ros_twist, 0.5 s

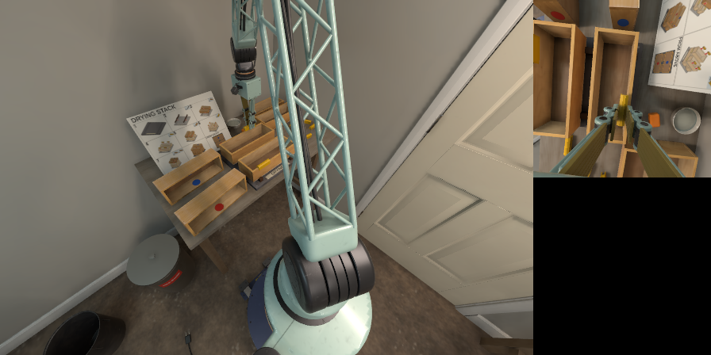R 711 -366 146, 0 -2 -100, 100 -3 1, 17. Base. Camera 36 157 690, 47 -45 -76, -69 -72 0

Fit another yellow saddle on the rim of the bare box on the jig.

twist: {linear: {x: 0.030, y: 0.203, z: -0.009}, angular: {x: 0.00, y: 0.00, z: 0.04}}
gripper: {position: 0.011}
cmd_vel: {linear: {x: 0.000, y: 0.000}, angular: {z: 0.000}}
